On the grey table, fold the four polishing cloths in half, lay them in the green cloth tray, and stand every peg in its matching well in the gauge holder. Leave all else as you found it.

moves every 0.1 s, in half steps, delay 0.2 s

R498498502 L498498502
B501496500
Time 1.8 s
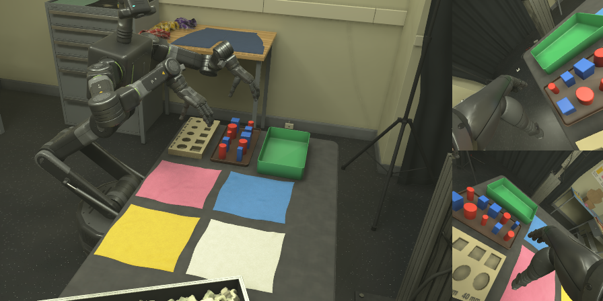C531 R478686621500600500597500476096t515488623i521606624m504606625r487607622l472604602e409650562 L526693697500600500403500524096t515512623i521394624m504394625r487393622l472396602e485684769

B505486500
B509473500
B514459501
B517448501
B520441501
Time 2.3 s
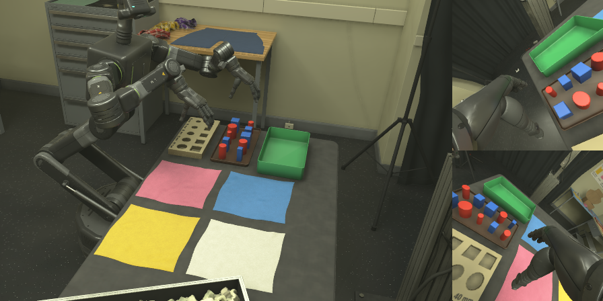C531 R479686612500600500597500476096t515488623i521606624m504606625r487607622l472604602e410650552 L527693688500600500403500524096t515512623i521394624m504394625r487393622l472396602e486684759

B521440500
B521440501
L498498502 B518445501
B516452501
B512463500
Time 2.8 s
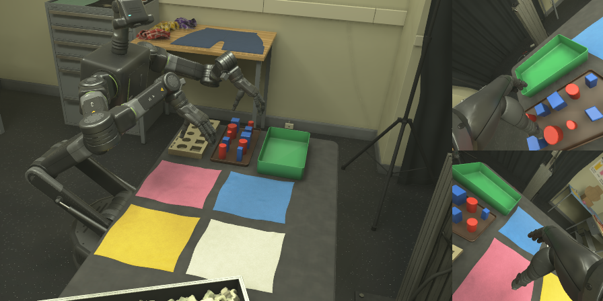C531 R482686579500600500597500476096t515488623i521606624m504606625r487607622l472604602e413650520 L530693655500600500403500524096t515512623i521394624m504394625r487393622l472396602e488684728

B508476500
hold
hold
hold
hold
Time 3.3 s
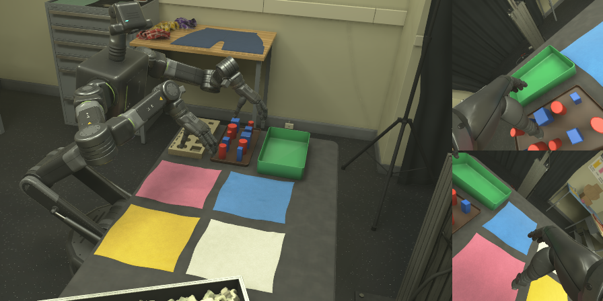C531 R482686568500600500597500476096t515488623i521606624m504606625r487607622l472604602e415649509 L530693644500600500403500524096t515512623i521394624m504394625r487393622l472396602e489684717

hold
R499500494
hold
hold
L496498503r500501500
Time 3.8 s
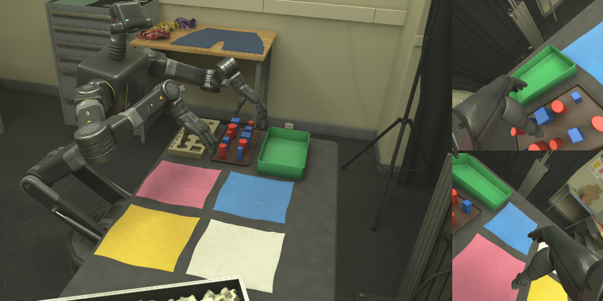C531 R482686568500600500597500476096t515488623i521606624m504606625r487607622l472604602e414650509 L530693644500600500403500524096t515512623i521394624m504394625r487393622l472396602e489684717

R496500501t500506501i500494501m500494500r500494500l500496502 L491500496t500494501i500506501m500506500r500506500l500504502
R494504499502498500500t500511501i500489501m500488500r500488500l500491504 L483502489498502500500t500489501i500511501m500512500r500512500l500509504
R489508496502496500500t500511501i500488501m500488500r500488500 L471502479498504500500t500488501i500512501m500512500r500512500
R485508495502494500500t500512500i500488500m500488500r500488500l500496502 L460504471498506500500t500488500i500512500m500512500r500512500l500504502
R481512496502494500500t500506500i500498500m500498500r500494500l501495503 L447506462496508501500t500495500i500502500m500502500r500506500l501505503
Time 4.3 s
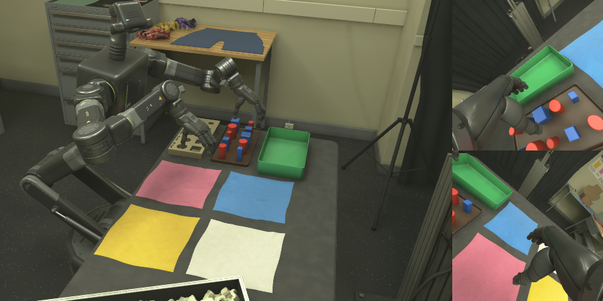C531 R481687568500600501597500477081t515498624i521594626m504595625r488595622l472596606e412650508 L527693642500600499403500525081t515501624i521406626m504405625r488405622l472404606e489685716

R478514494504492499500t500510500i500496500m500498500r500495500l501493503 L440508455496508501500t500490500i500504500m500503500r500505500l501507503e504504479
R478516492506492499500t500502500i500499500m500498500r500498500l500492502 L437510454496508503500t500498500i500501500m500502500r500502500l500508502e509492482
R478516492506492499500t500503500i500496500m500495500r500496500l500495501 L437508452496508503500t500496500i500504500m500505500r500504500l500505501e511482483
R476518493504492499500t500501500i500496500m500495500 L435510452495508503500t500499500i500504500m500505500e510484480
R478516492504492499500t500505500i500498500m500499500 L435508452494508501500t500491500m500502500e512482477
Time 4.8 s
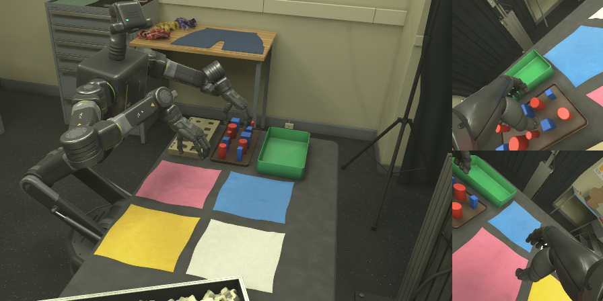C531 R477691566500600505599500484065t515508624i521588626m504589625r488587622l472587609e403653506 L513696631498600497405499531065t515492624i521412626m504412625r488413622l472413609e491685710

R476518493504492501500t501518499i500492500m500496500 L435510452494510501500t501478497i500510499m500505499e512484471
R478516492504492499500t500502500i500499500m500499500 L435508452496510503500t500498500i500501500m500501500e509490463
R478516492504492499500t500494500m500498500 L436510454496508503500t500509500i500498500e509486462
R476516493504492499500 L435510452496508503500t499513501e508488458
R476518495504492499500 L436510454494508501500e505498452
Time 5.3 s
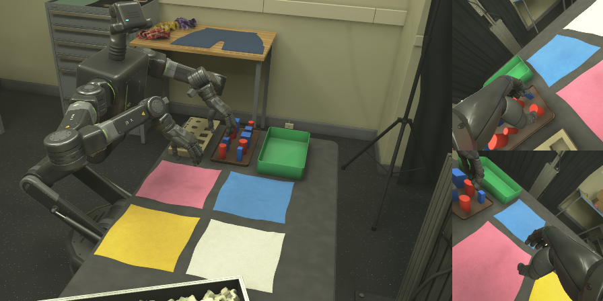C531 R471696564500600508600500491055t515514624i521583626m504585625r488585622l472587609e392654505 L497699618496600493408499538053t515484624i521417626m504416625r488415622l472413609e493681702

R478516494504492499500 L435508452494510501500e499506447
R478516492504492499500 L437510454494508501500e502490451
R478514492504492499500 L440508455496508503500e507470454
R478514494504492499500 L445508460496508503500e510462457
R483512495504494499500 L452506467496506501500e507464464
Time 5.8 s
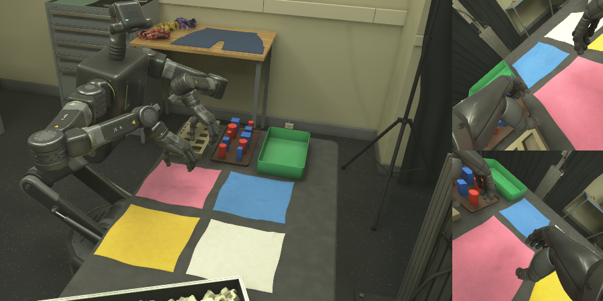C531 R466701561500599512600500498060t515509624i521584626m504584625r488585622l472587609e380655505 L481702606495599489411500545059t515490624i521416625m504416625r488415622l472413609e494678690

R487510498 L465504477496504501500e504472471
R492504500502498500500 L476500484498504500500e502478479
L489500494e502490489
L496498499
hold
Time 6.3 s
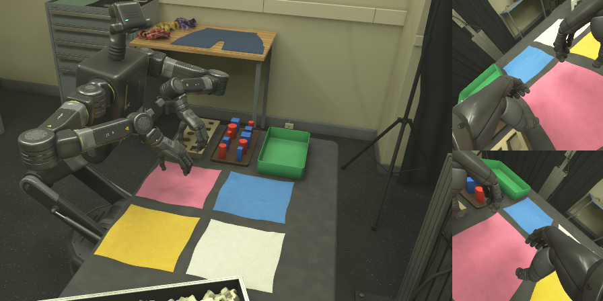C531 R463703561500599514600500501060t515509624i521584626m504584625r488585622l472587609e375655506 L473703600494599488413500549059t515490624i521416625m504415625r488415622l472413609e495671684

hold
hold
hold
L498496502
R496496503
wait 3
R498506502 L496506503
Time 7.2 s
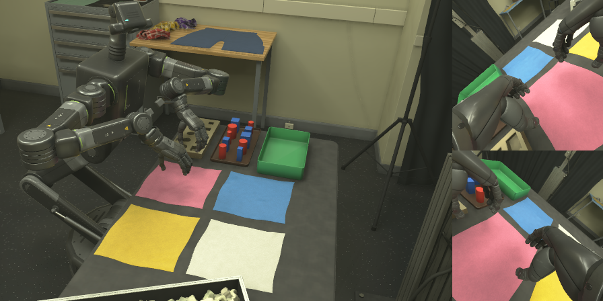C531 R463703561500599514600500501060t515509624i521584626m504584625r488585622l472587609e375655506 L473703600493599488413500549059t515490624i521416625m504415625r488415622l472413609e495671684

R498516500 L496514501
R496528499 L494528499500498500500
R496536499 L496536499
R494542499500502500500 L494542499498498498500
R493542497 L496542499498498498500
R493542497498502498500 L493542497
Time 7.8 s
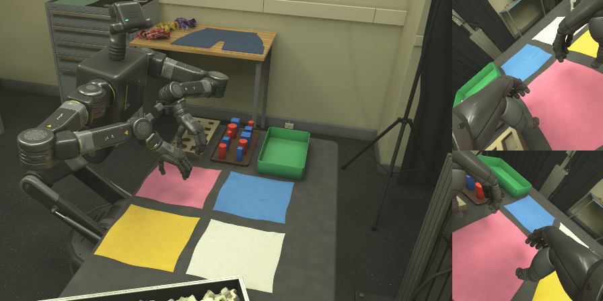C531 R462710560500599514600500501060t515509624i521584626m504584625r488585622l472587609e374655506 L472710599494599488412500548059t515490624i521416625m504415625r488415622l472413609e494676684

R493542497498502498500 L493542497500498500500e493518495
R494542499500502498500 L493544497500498498500
R495540497500502498500 L493540497500498498500
R496532499 L494532499
R498522498500502500500 L498520500500498500500
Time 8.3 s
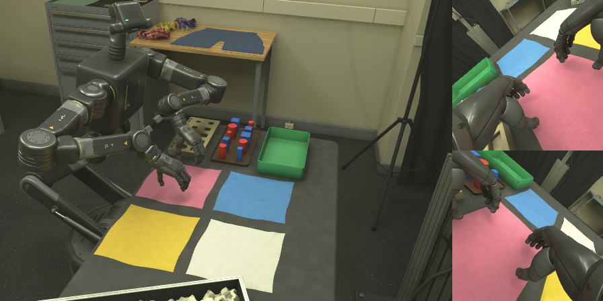C531 R461721559501599514600499499060t515509624i521584626m504584625r488585622l472587609e374656506 L471721598495599487412501547059t515490624i521416625m504415625r488415622l472413609e492682683

R498510500 L498510500
hold
hold
hold
R498498502 L498500502
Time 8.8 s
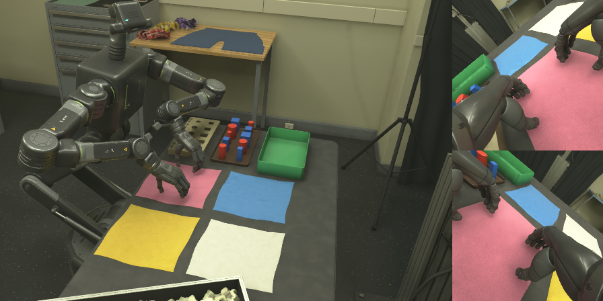C531 R461725558501599514600499498060t515509624i521584626m504584625r488585622l472587609e375657506 L470725597495599487411501546059t515490624i521416625m504415625r488415622l472413609e491684683

R498502502 L500502502
R499504504 L500504502
R501504504 L498504502
R500504502 L498506500
R498506502 L498506500
hold
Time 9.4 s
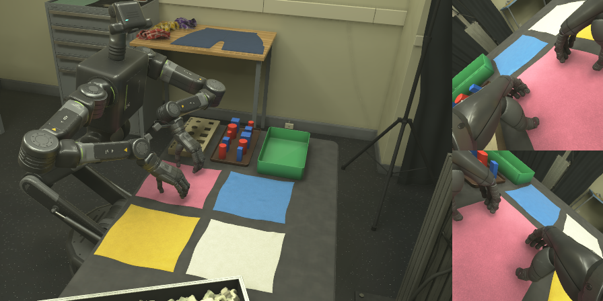C531 R461726559502599514600499498060t515509624i521584626m504584625r488585622l472587609e375657506 L470726598495599487411501546059t515490624i521416625m504415625r488415622l472413609e491685683

hold
hold
R500500502 L500500502
R500502502 L500502500
R498504502 L498504500
R498504502 L498506500
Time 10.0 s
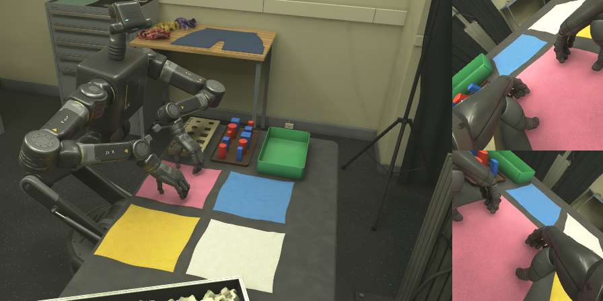C531 R461727559502599514600499498060t515509624i521584626m504584625r488585622l472587609e376657506 L470727597495599487411501546059t515490624i521416625m504415625r488415622l472413609e491685683

R498506502m500501500
R498504502
hold
hold
Rm500501501
hold
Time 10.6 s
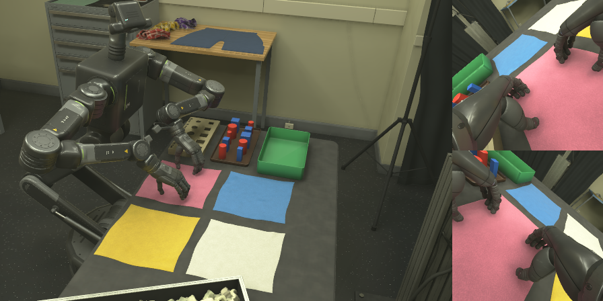C531 R461727559502599513600498498060t515509624i521584626m504584625r488585622l472587609e376657506 L470727597496599487411502546060t515491624i521416625m504416625r488415622l472413609e491685683

Lt501501500
Lm500499501
Rm500501501
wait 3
Rt500505500i500496500m500495501r500495500l500495500 Lt500495500i500505500m500505501r500505500l500505500
Lm500505500
R498506502t500505500i500495500m500495500r500495500l500496500 Li500505500r500505500l500504500
Rt500504500i500495500m500495500r500495500l500496500 Lt500495500i500505500m500505500r500505500l500504500
R496504503t500504500i500495500m500498500r500495500l500495500 Li500505500m500505500r500505500l500505500
Ri500494500m500499500r500495500 Li500505500r500505500
Rt500504500i500494500r500495500l500495500 Lt500495500i500505500m500505500r500505500l500505500
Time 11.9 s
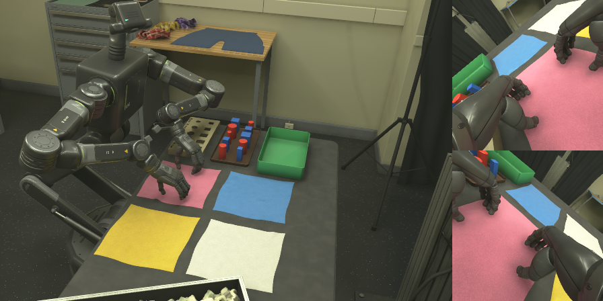C531 R461727559503599513600498498051t515514624i521577626m504582625r488578622l472579609e376657506 L470727597495599487411502546051t515487624i521423625m504420625r488422622l473420609e491685683

Rt500504500i500494500m500500501r500495500l500495500 Li500505500r500505500l500505500
R498506502t500505500i500494500r500495500l500495500 Lt500495500i500505500m500505500r500505500l500505500
Rt500505500i500494500r500495500l500495500 Lt500494500i500505500m500505500r500505500l500505500
R498504502t500505500i500494500r500495500l500495500 Li500505500r500505500l500505500
Rt500505500i500494500r500495500l500495500 Lt501494500i500506500m500505500r500505500l500505500
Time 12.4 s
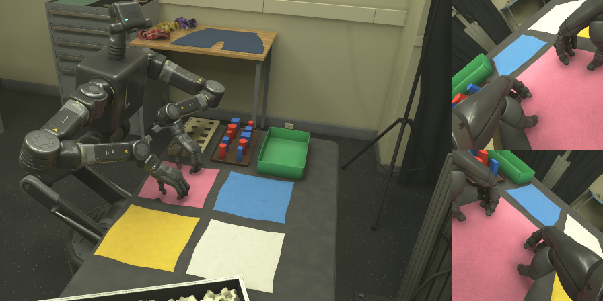C531 R461727559503599513600498498042t515518625i521568626m504583625r488570622l472572609e376657506 L470727597495599487411502546042t515485625i521431626m504424625r488431622l472428609e491685683

Rt500506500i500494500r500495500l500495500 Lt501493500i500506500r500505500l500505500
Rt500506500i500493500r500495500l500495500 Lt500493500i500506500m500505500r500505500l500505500
Rt500506500i500493500r500495500l500495500 Lt500492500i500506500m500505500r500505500l500505500
Rt500506500i500493500r500495500l500495500 Lt500491499i500506500m500505500r500505500l500505500
Rt499506499i500493499r500495500l500494500 Lt500494499i500506500m500505500r500505500l500505500
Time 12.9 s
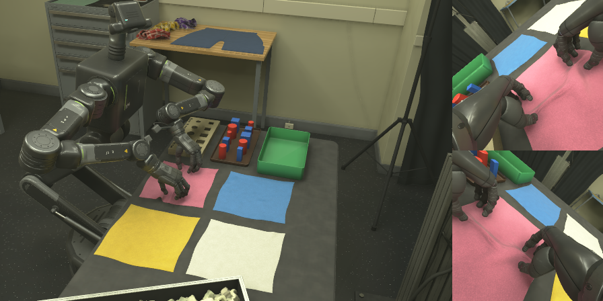C531 R461727559503599513600498498029t516526625i521557626m504583625r488561622l472563609e376657506 L470727597495599487411502546030t515481625i521441626m504429625r488439622l472437609e491685683

Rt499507499i500492498r500494500l501494500 Lt500498499i500506499m500505500r500505500l500506500
Rt500506499i500493498r500494500l501494500 L499506504i500507499m500505500r500505500l500506500
Rt500505500m500501500r500494500l500494500 Li500506499m500505500r500505500l501506500
Rt500504500m500501500r500494500l500494500 Lm500505500r500506500l501506500
Rt500504500r500495500 Lm500505500r500506500
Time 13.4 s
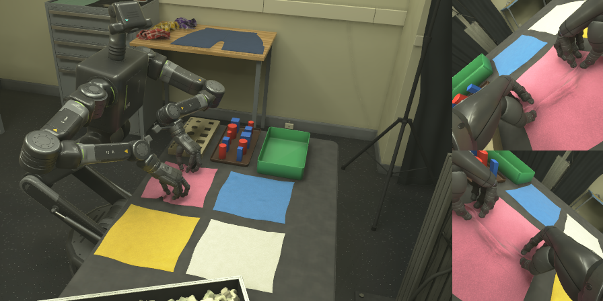C531 R461727559503599513600498498017t515533624i521550625m504582625r488552622l472553610e376657506 L470727597496599487411502546020t515476624i521451625m504432625r488447622l472446609e491685683

Rt500505500 Lm499505500
Rt500505500r500498499 Lm499506500
R496506501t500506500 Ll500501500
R498506500i500499499 Lm500506500
R498504500t502516495i499492497m500496500r500512500l500512500 Lm500506499
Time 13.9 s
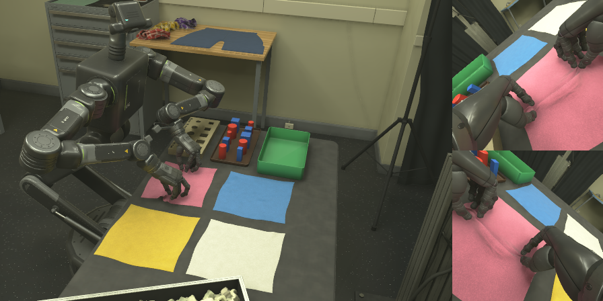C531 R461727559502599514600498499014t515536625i521550626m504582625r487548622l472549609e376657506 L470727597496599487411503546017t515476624i521453625m504436626r488453622l473451609e491685683

Rt503528487i498484493m500491499 L497508505m500507499
R500504500t505537480i497478490m500488498
Ri498477489r500502500l500502500 Lt500495500m500501500r500498500l500498500
Ri499476488m500495499r500499500l500499500 Lt501481496i499507497m500503498r500499500l500499500
R498504500t508520489r500498500 Lt503469490i498514493m501507497
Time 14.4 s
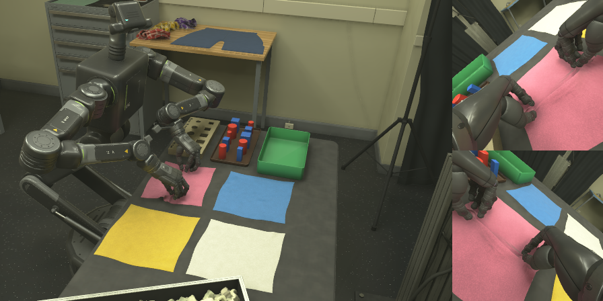C531 R461728559502599514600498499000t511555618i520545624m504571623r487559621l472561609e376657506 L470727597496599487411502546013t515475624i521453625m504441625r488453622l473451609e491685683

Rt508514492i498486492m500498500l500499500 L497504505t504465485i498517491m501509496
R500498502500500500500t504482509i501507503m500502502r500498500l500497500 L500498502500500500500m500507497r500501500l500501500
Rt505486509i501506503m500499502r500496500l500494500 Lt505469486m500506498
Rm500498502r500495500l500494500 Li497521489m500507498
Rt505496503m500497501r500495500l500494500 L498500502m501508497
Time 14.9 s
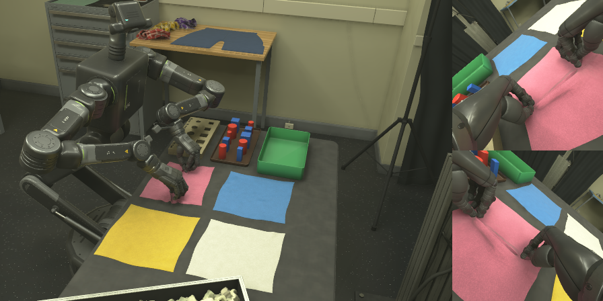C531 R461728559502599513600498499000t510554620i521544623m504570624r487557621l472558610e376658506 L470727597496599487411502546000t514462622i521451625m504445623r488453622l472451610e491685683

Rm500496500r500495500l501495500 Lt505471486
Rm500495500r500495500 Lt505472486m500508497
Rr500496500 Lt504480491i497518492m500506498
Rm499495500 Lt503485494i498515493m500504498
Rm499495500 Lt503495499i499508497m500503499
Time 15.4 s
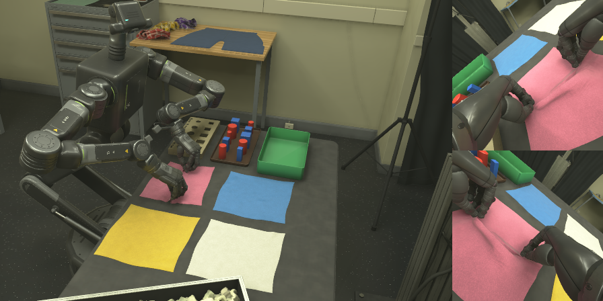C531 R461727559502599514600498499000t510550623i521547625m505565625r487548622l473549610e376657506 L470727597496599487411502546000t513455620i521454624m504447624r488453622l472451609e491685683

Rm500495500 Li499507497
Rm500495500
Rm500495500
Rm500494500
Rt506506498i499495498m500497499r500501500
Rt507520492i498489495m501494497r500501500
